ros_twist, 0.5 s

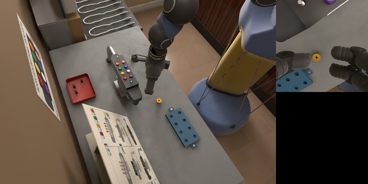R 571 -582 132, -2 0 -100, -99 -13 2, 28, tips 0 -27 158, 15 23 160, -15 23 160. Base. Camera 992 -527 769, -49 -12 -86, -34 94 6

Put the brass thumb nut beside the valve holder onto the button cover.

twist: {linear: {x: 0.005, y: 0.095, z: -0.145}, angular: {x: 0.00, y: -0.03, z: 0.62}}
gripper: {position: 0.022}
thumb: {thumb_x: 0.000, thumb_y: 0.002, thumb_z: 0.001}
index: {index_x: 0.000, index_y: -0.003, index_z: -0.001}
middle: {middle_x: 0.000, middle_y: -0.002, middle_z: 0.000}
cmd_vel: {linear: {x: 0.000, y: 0.000}, angular: {z: 0.000}}
